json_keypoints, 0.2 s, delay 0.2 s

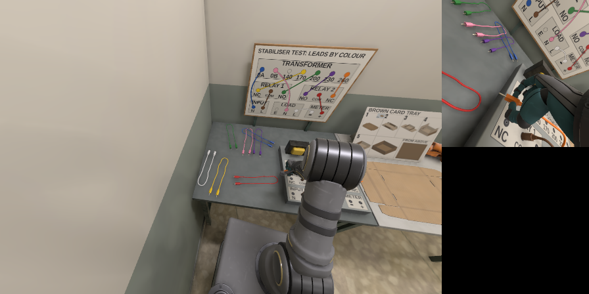R 493 -61 79, 0 -7 -100, 100 6 -1, 1, tips 15 28 90, 18 47 91, 6 37 53. Base. Camera 14 179 764, 62 17 -77, 26 -97 0
{"arm": {"points": [493.0, -52.4, 199.0, 482.3, -61.9, 79.4, 503.5, -60.7, 79.3], "thumb": [15.1, 28.3, 89.7], "index": [17.7, 46.9, 91.2], "middle": [5.6, 37.3, 53.0]}, "base": [0.0, 0.0, 0.000]}

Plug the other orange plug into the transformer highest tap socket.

{"arm": {"points": [500.5, -64.5, 219.6, 490.4, -74.2, 100.0, 510.3, -73.0, 99.8], "thumb": [16.5, 38.9, 84.4], "index": [17.8, 36.7, 84.5], "middle": [5.6, 37.4, 53.0]}, "base": [0.0, 0.1, 0.000]}
